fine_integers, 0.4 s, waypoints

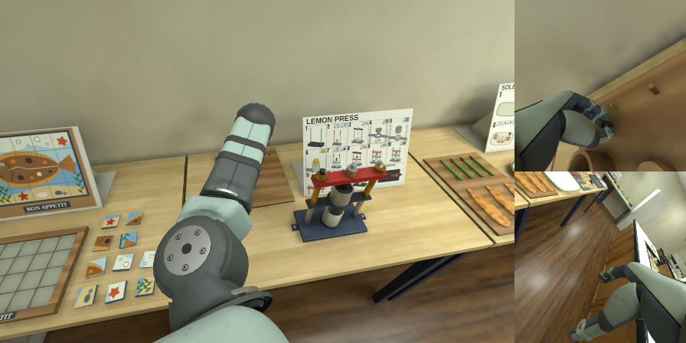R 444 -219 1182, 0 0 -100, 91 -42 0, 81, tips 13 -8 103, 20 86 105, 5 88 106, -9 34 55. L 303 743 887, -1 1 -100, 25 -97 -1, 7, tips 13 -29 104, 20 -49 105, 5 -50 105, -9 -35 49. Base. Head 65 46. Camera 88 76 1553, 29 63 -73, 91 -42 0
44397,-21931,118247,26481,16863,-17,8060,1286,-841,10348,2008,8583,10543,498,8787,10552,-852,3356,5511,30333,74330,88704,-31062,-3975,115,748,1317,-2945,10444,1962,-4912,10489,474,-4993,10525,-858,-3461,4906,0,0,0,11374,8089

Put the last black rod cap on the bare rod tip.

44393,-22013,118233,26487,16867,-4,8060,1276,-843,10345,2014,8752,10555,493,8804,10550,-854,3339,5498,32265,69180,95626,-31163,-3317,57,0,1409,-4151,10140,1862,-4413,10389,474,-4393,10325,-858,-3561,4706,7,2,-3,11371,8088
